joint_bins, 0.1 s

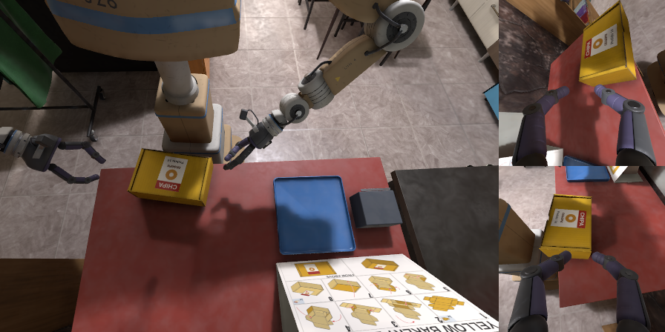R joints 67 57 -100 105 -29 12 137, 346 -170 185, 8 72 -69, 100 -9 1, 32, tips 0 -25 146, 0 24 147. L joints 36 69 -97 118 12 -1 83, 308 188 173, 47 -73 -50, -74 -2 -67, 39, tips 0 28 146, 0 -28 147. Torso joints 716. Base. Camera 574 223 800, -37 4 -93, -1 100 5

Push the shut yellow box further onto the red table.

128 128 128 127 128 129 128 64 128 128 128 128 128 128 128 127 128 127 128 128 128 79 128 128 128 128 128 128 128 127 128 128
